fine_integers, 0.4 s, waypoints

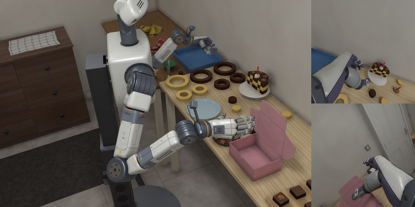R 413 -391 413, 70 66 -28, 71 -67 20, 96, tips 15 -12 123, 21 106 124, 4 106 125, -13 107 122, -28 104 102. L 519 357 302, 60 -50 -63, -67 -74 -6, 25, tips 15 -19 125, 15 -74 126, 6 -44 74, -10 -40 66, -22 -39 60. Base. Camera 37 -1410 1271, 6 81 -59, 99 -13 -9
41335,-39139,41312,-20190,-10607,-16524,9600,1494,-1202,12307,2112,10564,12424,394,10633,12533,-1255,10668,12163,-2814,10436,10223,51927,35694,30180,24269,-9853,11963,2529,1521,-1876,12453,1546,-7426,12564,605,-4383,7428,-972,-4044,6614,-2159,-3928,5962,0,0,0

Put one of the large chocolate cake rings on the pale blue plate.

41337,-39115,41322,-20193,-10607,-16527,9600,1492,-1200,12307,2112,10562,12425,393,10631,12533,-1256,10665,12164,-2815,10434,10224,49894,40638,21171,27164,-9129,10672,1426,1528,-2125,12470,1498,-7194,12540,609,-4354,7414,-991,-4041,6620,-2101,-3931,6007,-6,13,0
